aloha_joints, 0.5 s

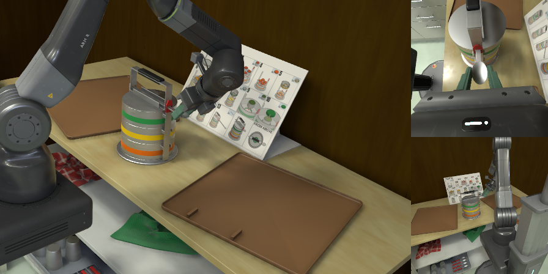R joints 19 38 86 40 76 -125, 494 -58 939, 1 65 -76, 100 -2 0, 32. Torso joints 434. Base. Camera -431 -1011 1552, 65 60 -46, 71 -69 10
[0.333, 0.660, 1.496, 0.691, 1.319, -2.182, 0.29, 0.434, 0.000, 0.000, 0.000]

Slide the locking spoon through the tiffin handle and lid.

[0.300, 0.650, 1.515, 0.706, 1.294, -2.167, 0.18, 0.434, 0.000, 0.000, 0.000]
